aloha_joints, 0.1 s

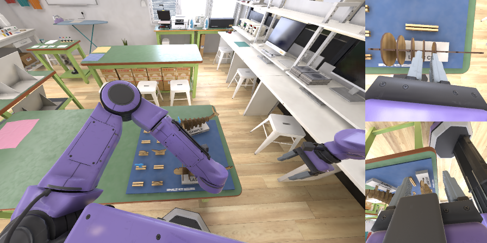R joints 160 43 -16 107 1 -66 77, 404 -382 243, -10 41 -91, -97 -24 0, 70. L joints 110 1 64 121 47 87 104, 353 -40 187, 43 4 -90, 10 -99 0, 20. Torso joints 788. Base. Camera 126 14 761, 65 13 -75, 20 -98 0
[1.913, 0.023, 1.112, 2.105, 0.812, 1.514, 1.809, 0.21, 2.794, 0.757, -0.273, 1.875, 0.018, -1.156, 1.345, 0.74, 0.788, 0.000, 0.000, 0.000]

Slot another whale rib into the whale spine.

[2.007, 0.299, 1.024, 2.316, 0.762, 1.357, 1.621, 0.21, 2.795, 0.756, -0.273, 1.876, 0.017, -1.155, 1.345, 0.74, 0.788, 0.000, 0.000, 0.000]
